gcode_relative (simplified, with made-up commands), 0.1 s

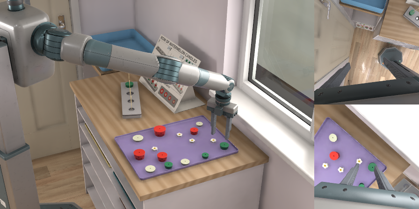R 592 -657 65, 0 1 -100, 16 -99 -1, 59. L 384 544 436, 0 0 -100, 0 -100 0, 128. Base. Camera -868 -1659 1238, 63 60 -50, 69 -73 -1

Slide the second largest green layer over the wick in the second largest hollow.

T1 G91 G1 X0.3 Y-4.2 Z-3.9
